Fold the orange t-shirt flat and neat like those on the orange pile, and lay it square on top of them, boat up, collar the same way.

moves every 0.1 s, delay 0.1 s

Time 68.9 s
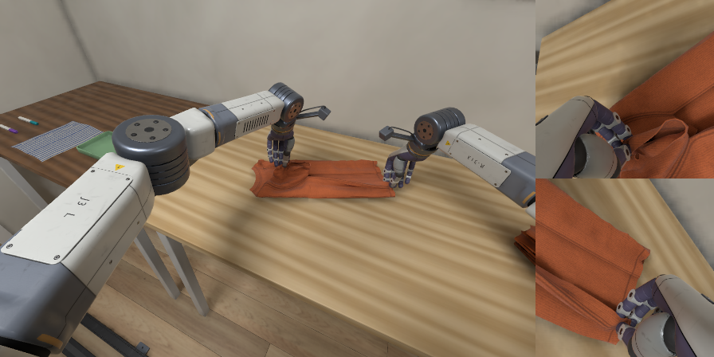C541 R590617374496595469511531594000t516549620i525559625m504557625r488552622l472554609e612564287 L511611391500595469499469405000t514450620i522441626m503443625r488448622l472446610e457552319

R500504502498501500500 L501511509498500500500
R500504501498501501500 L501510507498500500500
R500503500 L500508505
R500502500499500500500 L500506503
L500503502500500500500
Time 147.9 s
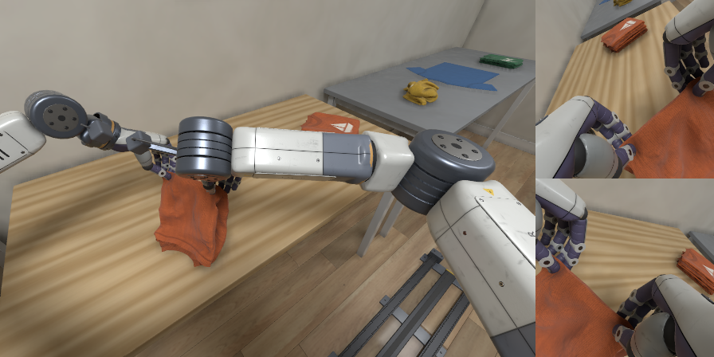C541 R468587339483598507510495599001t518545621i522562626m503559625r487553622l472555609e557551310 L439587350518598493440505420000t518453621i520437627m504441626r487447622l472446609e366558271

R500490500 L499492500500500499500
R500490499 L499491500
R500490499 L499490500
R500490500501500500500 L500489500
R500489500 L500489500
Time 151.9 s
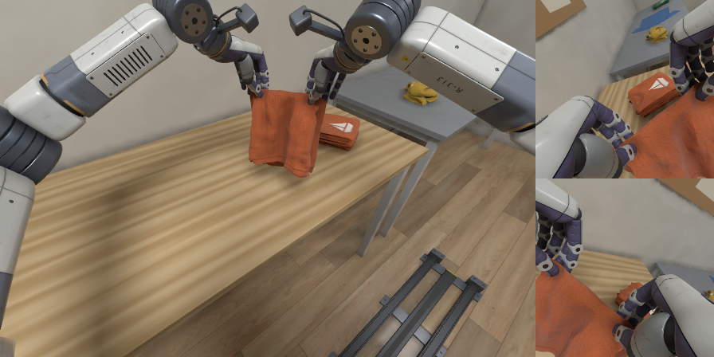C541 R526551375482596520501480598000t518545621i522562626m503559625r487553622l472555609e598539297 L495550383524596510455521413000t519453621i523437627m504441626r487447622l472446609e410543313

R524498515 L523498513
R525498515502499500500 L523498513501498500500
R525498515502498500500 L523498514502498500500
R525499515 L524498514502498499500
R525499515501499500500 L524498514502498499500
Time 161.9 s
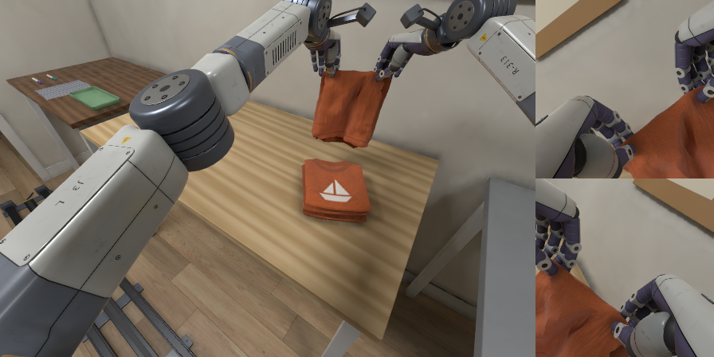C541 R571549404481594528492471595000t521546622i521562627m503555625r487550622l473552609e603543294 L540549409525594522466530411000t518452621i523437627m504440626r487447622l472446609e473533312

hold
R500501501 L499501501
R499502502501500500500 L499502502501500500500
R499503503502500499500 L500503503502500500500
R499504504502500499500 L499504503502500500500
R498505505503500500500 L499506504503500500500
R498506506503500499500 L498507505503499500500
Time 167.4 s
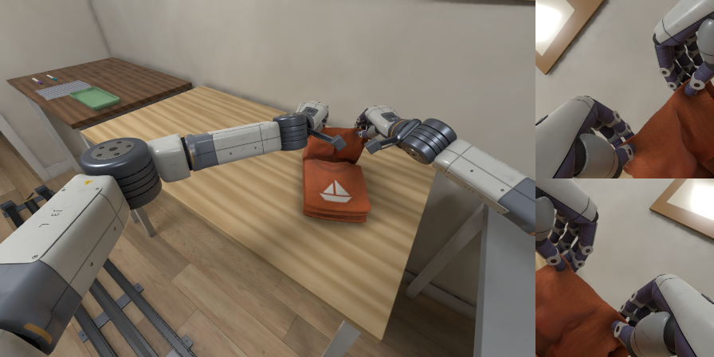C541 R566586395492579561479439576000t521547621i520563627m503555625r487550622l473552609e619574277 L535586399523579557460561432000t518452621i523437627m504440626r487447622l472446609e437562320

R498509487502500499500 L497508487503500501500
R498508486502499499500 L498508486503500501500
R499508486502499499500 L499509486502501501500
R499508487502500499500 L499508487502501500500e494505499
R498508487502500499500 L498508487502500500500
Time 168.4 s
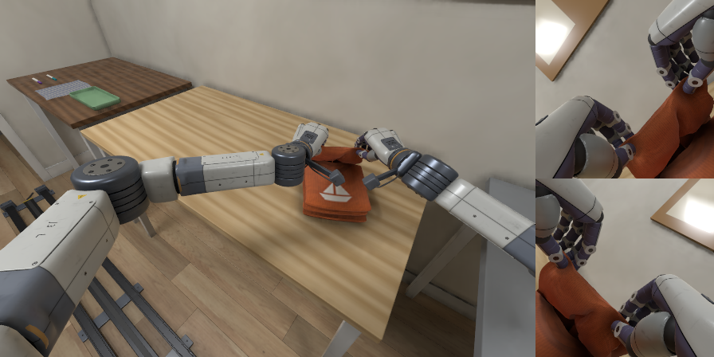C541 R564593382495574567475434571000t522547621i520563627m503555625r487550622l473552609e621587266 L533593386522574563458566438000t518452621i523437627m504440626r487448622l472446609e431569318

R499502496501500500500e497512495 L499502496
R500501498e498506497
Re499502499 L500500499
hold
hold
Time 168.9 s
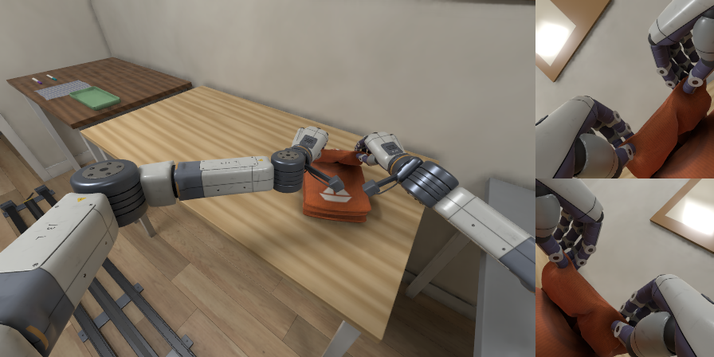C541 R564594381495573568475433570000t522547621i520563627m503555625r487550622l473552609e620591265 L533594385522574564458566438000t518452621i523437627m504440626r487448622l472446609e431570318

hold
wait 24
R500501498 L500501499
R500501497 L500502498
R500502496499500500500 L499502496
R499503495 L499503495499500501500
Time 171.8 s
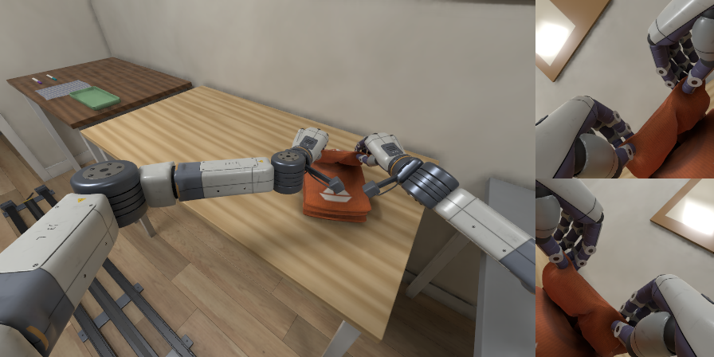C541 R564595380495574568475434571000t522547621i520563627m503555625r487550622l473552609e620591264 L533594384522574564458566438000t518452621i523437627m504440626r487448622l472446609e430570318

R499504493499500500500 L499504494
R499504492498500500500e501504495 L499504492499500500500
R499505491e501505494 L498505491499500500500
R498505490499500500500e501504494 L498506491499500500500
R499505490498500500500e502503493 L498506490498500500500
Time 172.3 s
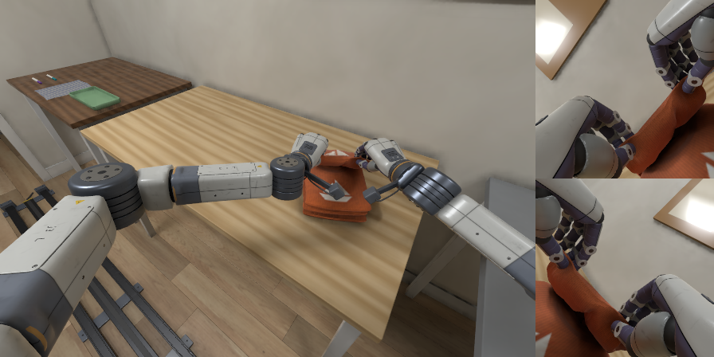C541 R563597375495575566475435572000t522547621i520563627m503555625r487550622l473552609e621592261 L532597379521575562457565437000t518452621i523437627m504440626r487448622l472446609e429572317

R499505490498500500500e501503494 L499506489
R499506489498500500500e502503493 L499506489499500501500
R498505489498500500500e502503493 L498506489498500501500
R498505489498500500500e502503493 L499505489
R499505489498500500500e502502493 L499505490498500500500
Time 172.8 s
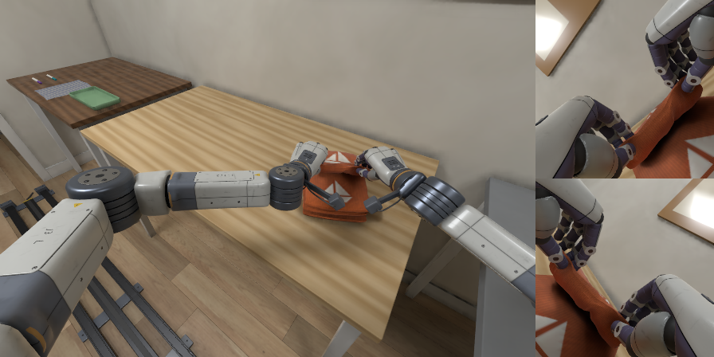C541 R562600369495577563475438574000t522547621i520563627m503555625r487550622l473552609e622594257 L531600374521577560457562435000t518452621i523437627m504440626r487448622l472446609e427573317

R499505489498500500500 L498505489498500500500
R499505489498500501500 L498504489498500500500
R498504489497500501500 L498504489498500500500
R498504489 L498504490497500500500
R499504489497500500500 L499505490497500500500
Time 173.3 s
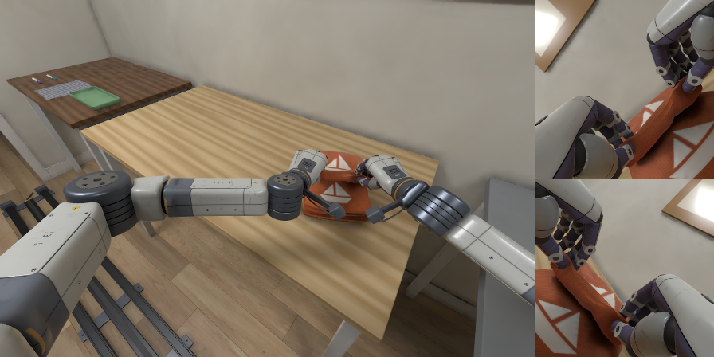C541 R561603363495580560476441577000t522547621i520563627m503555625r487550622l473552609e623594254 L530603368521580557457560432000t518452621i523437627m504440626r487448622l472446609e426575316

R499504489497501501500 L499504489497499500500e499499500
R499504489497501501500 L498504489497499500500
R499504489497500501500 L498503489497500501500
R499503490 L499504490
R499503491498500501500 L499503491498500500500
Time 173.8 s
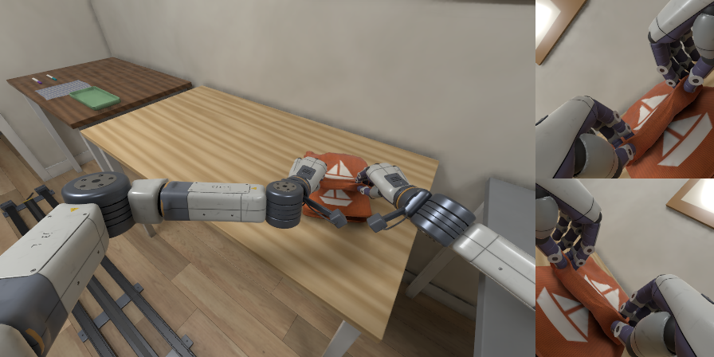C541 R561605357494583556477444580000t521547622i520563627m503555625r487550622l473552609e625593251 L530605362520582553457556429000t518452621i523437627m504440626r487448622l472446609e425575316

R499502493 L499503492
R499502494498500500500 L499502494498500500500
R499502495498500500500 L499501495498500500500
R500501497 L499500497
L500501498
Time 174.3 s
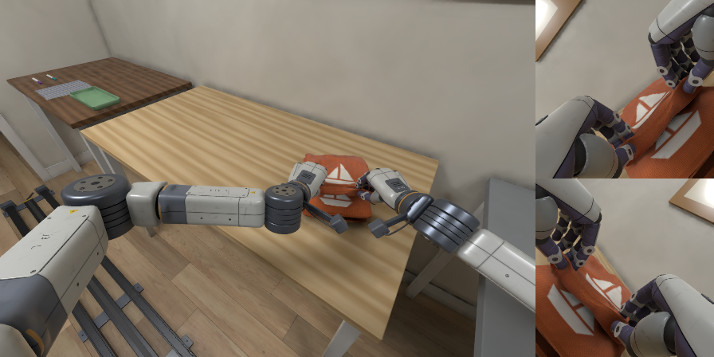C541 R560606354493584554478446581000t521547622i520563627m503555625r487550622l473552609e626593250 L529606359521584551457554428000t518452621i523437627m504440626r487448622l472446609e425576315

R500500499
hold
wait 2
R500499501 L500499501
R500498502 L500497502
R500497503 L500496503
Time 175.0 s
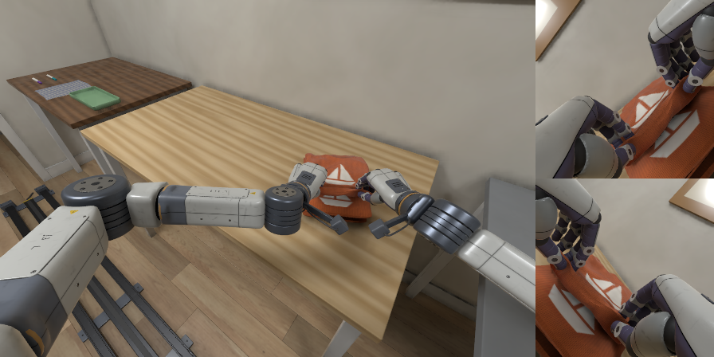C541 R560606354493584554478446581000t521547622i520563627m503555625r487550622l473552609e626592250 L529606359520584550457554428000t518452621i523437627m504440626r487448622l472446609e425576316

R500496504 L500496504
R500494505 L500494505
R500493506 L500493505500499499500
R500492506 L500492506e500492502
R500491507500500501500 L500491507e500489503
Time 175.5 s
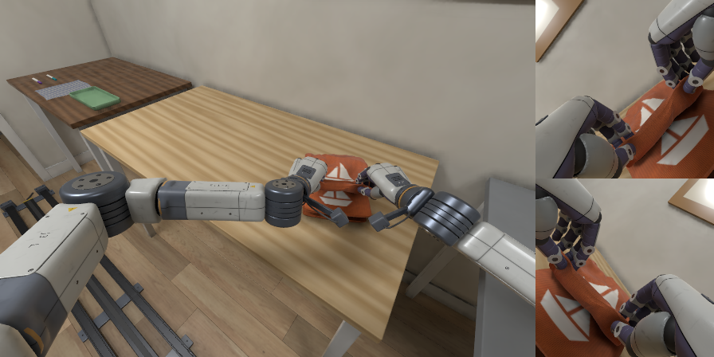C541 R560603357493584554478446581000t521547622i520563627m503555625r487550622l473552609e625592253 L529603361521584550458554427000t518452621i523437627m504440626r487448622l472446609e425574316

R500490507 L500489508499500500500e500492502
R501490508 L500490507e499495501
R501489508 L500489508e502491502
R501489508499501500500 L501489508e502492502
R501489509 L501488509499500500500
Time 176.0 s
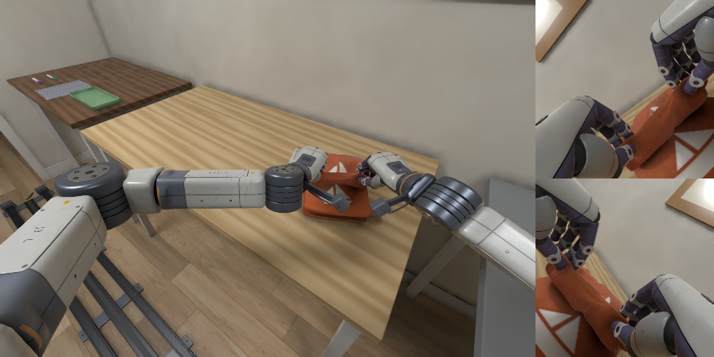C541 R560597361493584553478446582000t521547622i520563627m503555625r487550622l473552609e625590257 L529597365521584550458554427000t518452621i523437627m504440626r487448622l472446609e425569317

R501488510499500500500 L501487509
R501488509 L501488509
R501487508 L501488508
R501488507 L501488507499500500500
R501489506499500500500 L500489506
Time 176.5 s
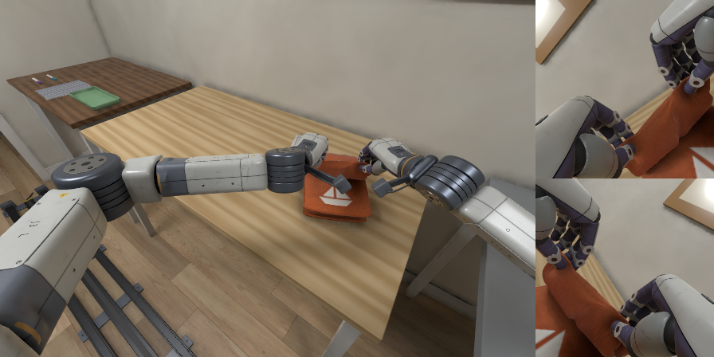C541 R561591366493585552479448582000t521547622i520563627m503555625r487550622l473552609e623587262 L530591370521585549458553426000t518452621i523437627m504440626r487448622l472446609e426565318

R501490506 L500490506
R501491505 L500491505499500500500
R500492503499500500500 L500492503
R500493501 L500493502
R500494500499500500500 L500494500499500501500
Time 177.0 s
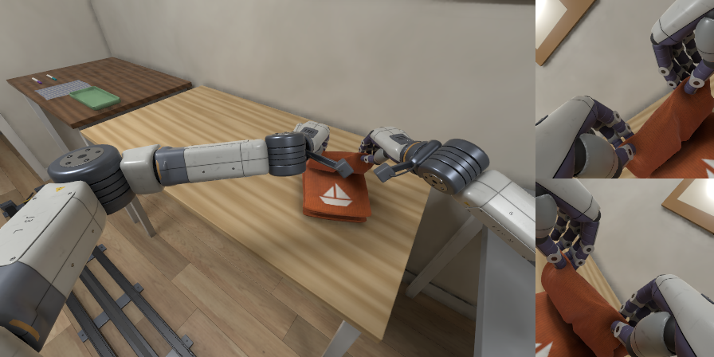C541 R561586368493586551478449583000t521547622i520563627m503555625r487550622l473552609e623585265 L530586372521586547458551425000t518452621i523437627m504440626r487448622l472446609e427562319

R501496498 L500495498
R500496496499500501500 L499496496499500500500e498494500
R500495494499500501500 L499496494
R499496493499500500500 L499497493499500500500
R499498493499500500500 L499498493
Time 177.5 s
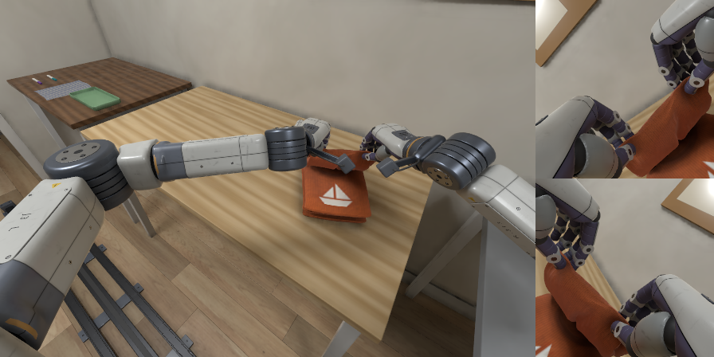C541 R561584366492587549479450584000t521547622i520563627m503555625r487550622l473552609e624583265 L530584370520587546458550425000t518452621i523437627m504440626r487448622l472446609e427561319

R499498494499500500500 L499498494499500500500
R499499494499500500500 L499498495
R499499495499500500500 L499499495499499500500
R500499497 L500500496
L500500498
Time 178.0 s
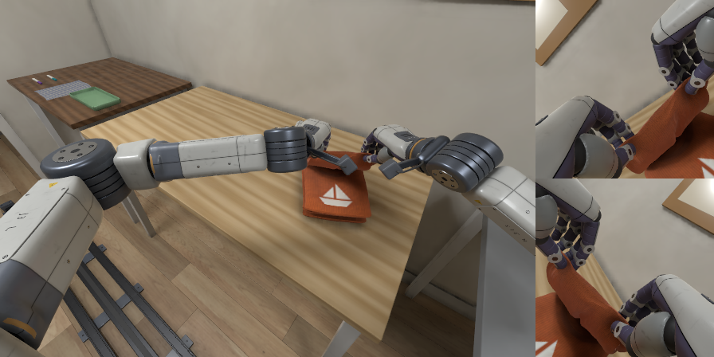C541 R560584363492587548479452585000t521547622i520563627m503555625r487550622l473552609e624583264 L529583367520587545458549423000t518452621i523437627m504440626r487448622l472446609e426560319

hold
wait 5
R500500499
hold
hold
hold
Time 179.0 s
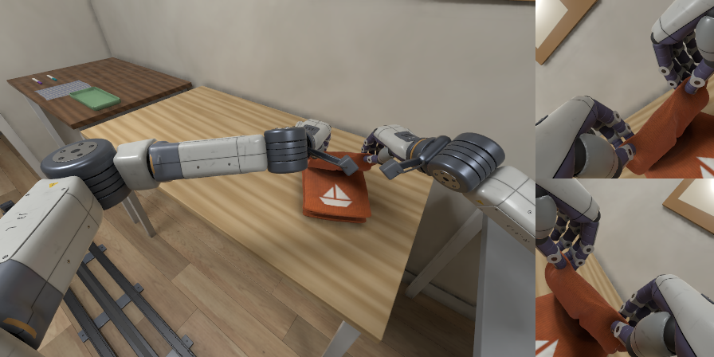C541 R561584363492587548479452585000t521547622i520563627m503555625r487550622l473552609e624583264 L529584367520587544458549423000t518452621i523437627m504440626r487448622l472446609e426560319

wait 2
R500500499 L500500498
R499500497 L500500496
R499500494 L499500494500501501500
R499501492501500500500 L499501492501501501500
R499502491 L499501491
R499503490501500500500 L499502491501500500500
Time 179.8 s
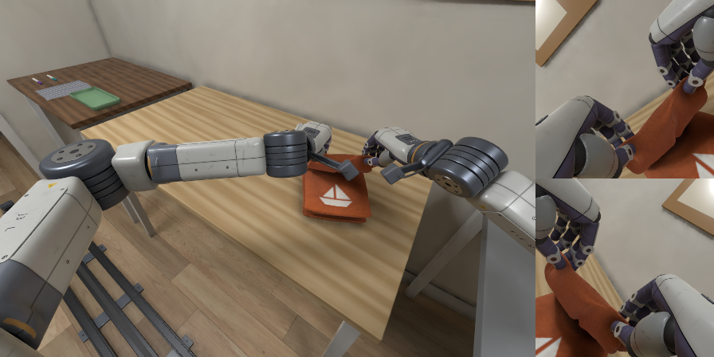C541 R560584360492587549479451584000t521547622i520563627m503555625r487550622l473552609e626583261 L529584364520587545457549424000t518452621i523437627m504440626r487448622l472446609e425561318

R499503491 L499503492
R499504493501500500500 L499504493501500500500
R498505493501500500500 L499504493e499499500
R499505493 L499506493501500500500
R499506493501500500500 L499507494501500500500
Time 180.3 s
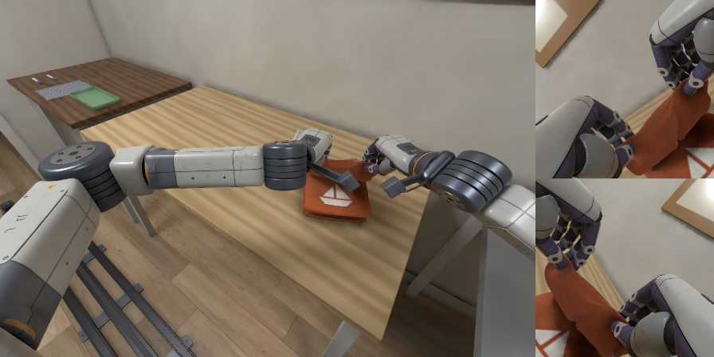C541 R560586356493586550479449584000t521547622i520563627m503555625r487550622l473552609e627583258 L529585360520586547457551425000t518452621i523437627m504440626r487448622l472446609e424561318

R499507494 L499507494501500500500
R499509494501500500500 L499508494501500500500
R499510494501500500500 L499510494501500500500
R500510495501500499500 L499511495501500500500
R500511496501500499500 L499511495501500499500
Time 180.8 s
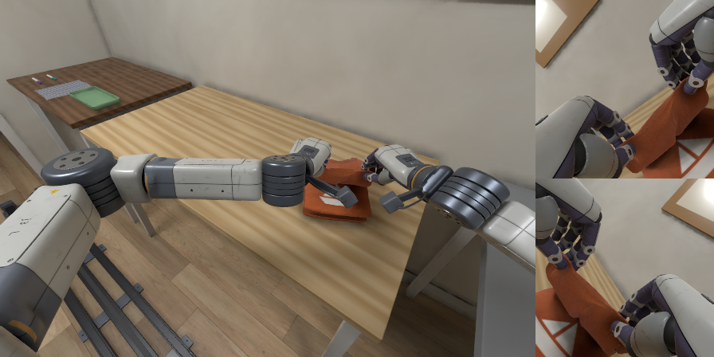C541 R559590353493585552478448582000t521547622i520563627m503555625r487550622l473552609e628585254 L528590357520585548457552426000t518452621i523437627m504440626r487448622l472446609e424565318

R499511496501500500500 L499511496501500499500
R499510497501500500500 L500510497501500500500
R500507498 L500507499
R501505499 L500505499
hold
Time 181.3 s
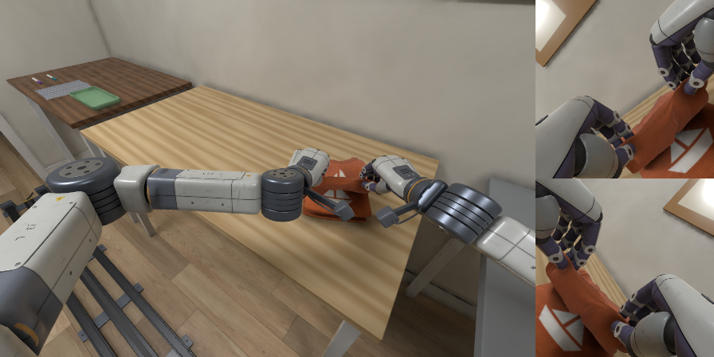C541 R559595351493584553478446582000t521547622i520563627m503555625r487550622l473552609e628587251 L528595356521584550457553427000t518452621i523437627m504440626r487448622l472446609e423568317

R500501500 L500501500501500500500
hold
hold
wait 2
R500500499 L500500499
R500499498 L499499497
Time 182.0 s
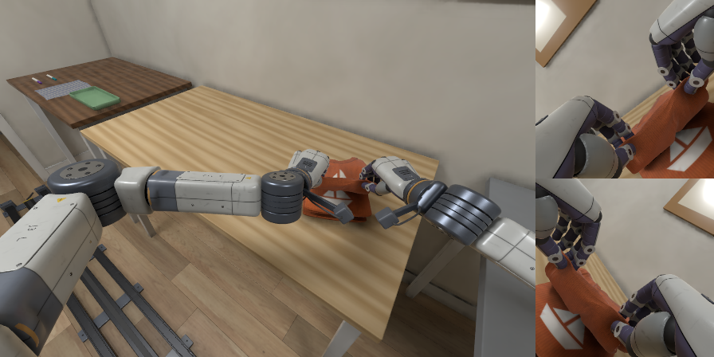C541 R559595351493584553478447582000t521547622i520563627m503555625r487550622l473552609e628587251 L528595356521584550457554427000t518452621i523437627m504440626r487448622l472446609e423569317

R500499497 L499499496
R499499496 L499499496
R498499495 L499500495e499498500
R498499494 L499499494e499498500
R499499494501500500500 L499499494e499499500
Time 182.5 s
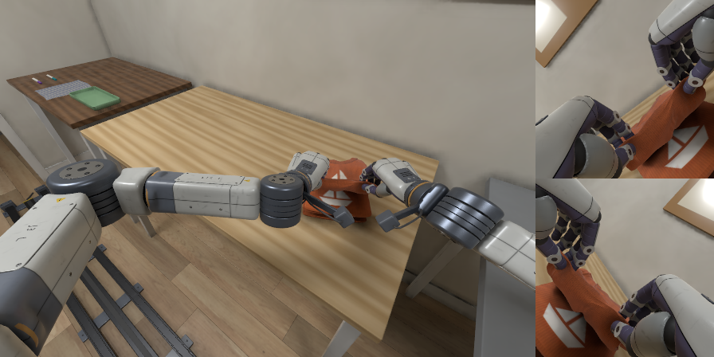C541 R558595349493584553478447582000t521547622i520563627m503555625r487550622l473552609e629587250 L527595353521584550457554427000t518452621i523437627m504440626r487448622l472446609e423569317

R499500494 L499500494e499500500
R499500495 L499500494e499500500
R499500495 L499500495e499500500
R499501496 L499501496
R499502496 L499501496
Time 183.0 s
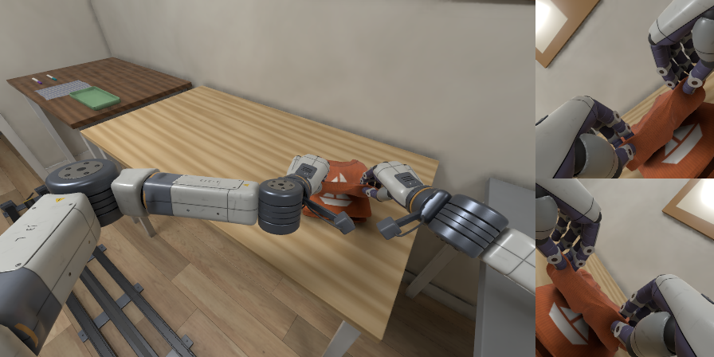C541 R558595346493584554478446581000t521547622i520563627m503555625r487550622l473552609e629587248 L527595350521584550457554427000t518452621i523437627m504440626r487448622l472446609e423569317

R500503496501500500500 L499503496
R500505496 L499505496501499499500
R499507496 L499507496
R498508497e498509495 L500509496
R498510498501500500500e493520493 L500510497501501500500
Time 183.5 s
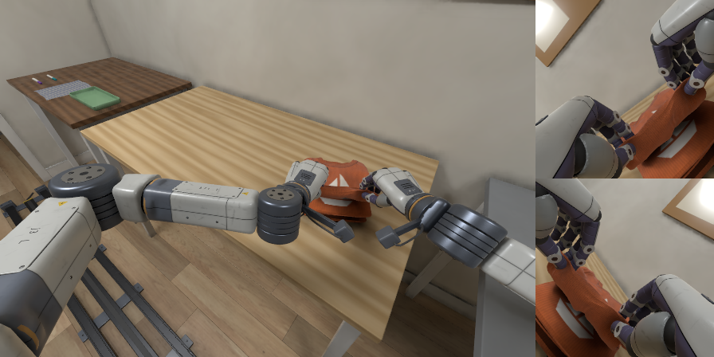C541 R557598344493583555478445580000t521547622i520563627m503555625r487550622l473552609e629588246 L527598348521583551458555428000t518452621i523437627m504440626r487448622l472446609e423572316

R499511498e487531490 L500511497
R500512498501500500500e481538487 L500512498501500500500
R500512498e478538486 L500512498
R500511498e479533487 L500511498
R501510499501500500500e482526489 L500510499
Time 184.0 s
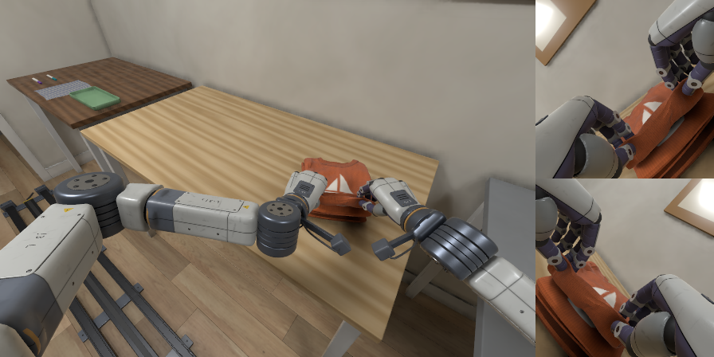C541 R557604343493582556478444580000t521547622i520563627m503555625r487550622l473552609e620606240 L527604347521583552458556429000t518452621i523437627m504440626r487448622l472446609e423575315

R501508499e487517492 L500508500501500500500
R500506499e490512494 L500506500
R500502500
R500501500500501500500
hold
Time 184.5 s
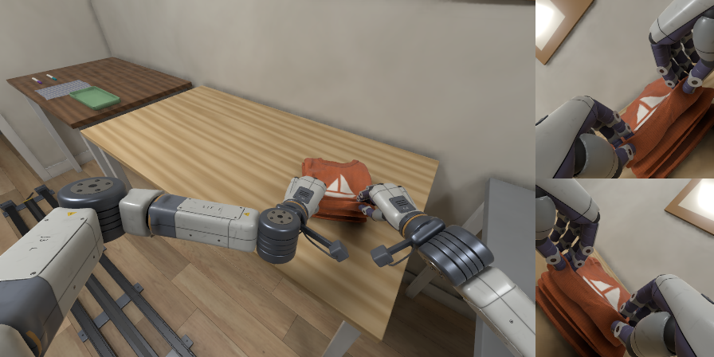C541 R558606343494582557478443579000t521547622i520563627m503555625r487550622l473552609e616611237 L527606347521582553458557429000t518452621i523437627m504440626r487448622l472446609e423577315

hold
hold
hold
R498500499495499501500 L501498499496500501500
R497499498491499502500t499528483i499472488m502491495r500501500l500502500 L501496499491500501500t502473484i497526489m501513494r500499500l500499500
R500496500489499502500t496509495i500484494m502498498r500505500l499506500 L501496501489500501500t499492496i497515495m501507497r500496500l500496500
